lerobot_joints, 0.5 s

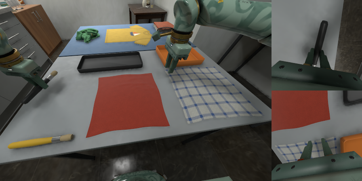R joints 127 41 -95 96 -115 115 -74, 577 -204 86, 0 0 -100, 100 3 0, 32. L joints 110 63 -79 96 135 -125 63, 566 378 48, 0 0 -100, 24 97 0, 19. Torso joints 126. Base. Camera 249 -8 348, 62 -7 -78, -11 -99 0
{"right_j1.pos": 126.6, "right_j2.pos": 41.0, "right_j3.pos": -95.4, "right_j4.pos": 96.4, "right_j5.pos": -115.1, "right_j6.pos": 115.0, "right_j7.pos": -74.3, "right_grip.pos": 29, "left_j1.pos": 109.9, "left_j2.pos": 63.2, "left_j3.pos": -79.1, "left_j4.pos": 96.0, "left_j5.pos": 134.6, "left_j6.pos": -124.8, "left_j7.pos": 62.8, "left_grip.pos": 18, "t1.pos": 126.1, "forward.pos": 0.0, "left.pos": 0.0, "turn_left.pos": 0.0}

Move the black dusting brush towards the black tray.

{"right_j1.pos": 126.5, "right_j2.pos": 40.9, "right_j3.pos": -95.3, "right_j4.pos": 96.3, "right_j5.pos": -115.2, "right_j6.pos": 115.0, "right_j7.pos": -73.4, "right_grip.pos": 29, "left_j1.pos": 113.8, "left_j2.pos": 51.5, "left_j3.pos": -79.6, "left_j4.pos": 100.2, "left_j5.pos": 140.3, "left_j6.pos": -128.3, "left_j7.pos": 61.1, "left_grip.pos": 0, "t1.pos": 126.1, "forward.pos": 0.0, "left.pos": 0.0, "turn_left.pos": 0.0}
